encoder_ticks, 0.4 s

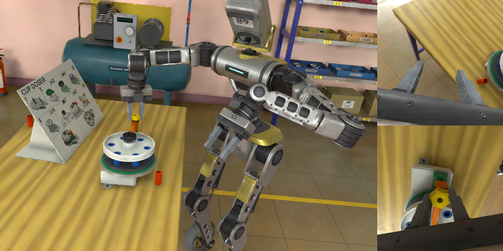R joints 81 38 -72 96 -96 103 167, 468 -168 174, 0 0 -100, -93 36 0, 31. L joints 68 68 -57 127 -121 78 51, 479 260 242, 67 -6 -74, -8 -100 0, 60. Torso joints 423. Base. Camera 1194 853 761, -63 -64 -44, -74 67 9
2965,2480,1226,3138,952,3215,3952,31,2825,2826,1405,3493,672,2937,2625,60,423,0,0,2048

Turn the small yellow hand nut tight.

2965,2480,1226,3138,952,3215,3952,43,2825,2826,1405,3493,672,2937,2625,60,423,0,0,2048
